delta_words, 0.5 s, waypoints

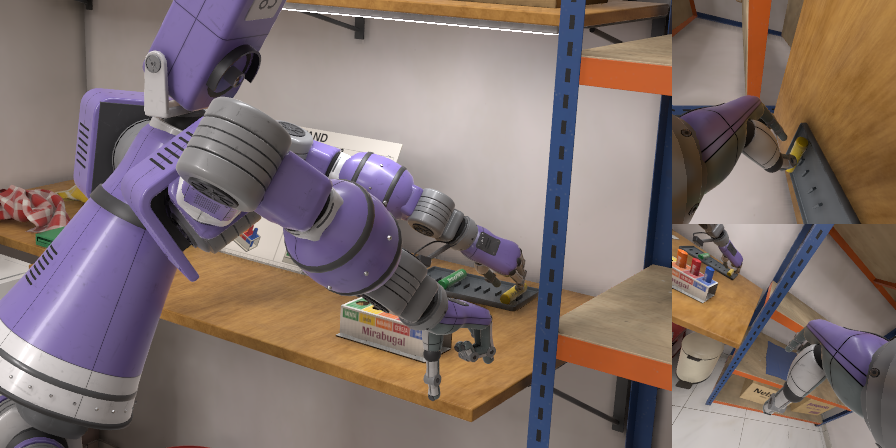R 181 583 1378, 19 97 16, 75 -25 62, 61, tips 15 -5 125, 15 98 125, 6 44 74, -10 40 66. L 337 662 1988, 35 71 61, -87 0 50, 15, tips 15 -25 125, 15 -68 126, 6 -43 74, -10 -40 66. Base. Camera 1561, 1 27 96, 100 -2 0

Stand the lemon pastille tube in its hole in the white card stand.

R left 1 tipaway 0 open 1t500500500i500500500m500500499r500500500 L right 4 down 25 away 5t500500500i500500500m500500500r500500499 B500500500
